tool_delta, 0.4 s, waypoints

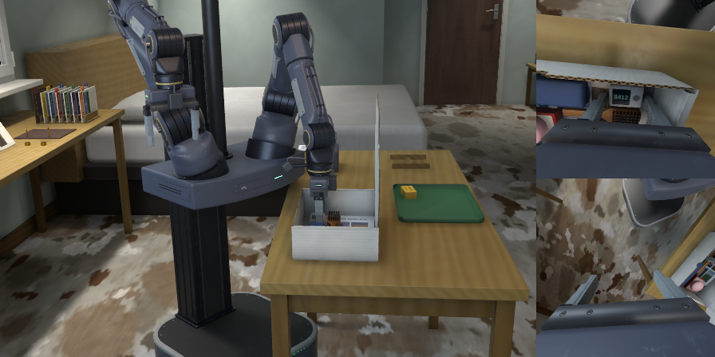R -240 349 1488, 0 100 0, 90 0 44, 100. L 120 615 1628, 0 100 0, 13 0 99, 66. Base. Camera 643, -1 30 96, 100 4 0

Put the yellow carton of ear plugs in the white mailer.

R500500500500500500500 L500502433501500500500 B500500500
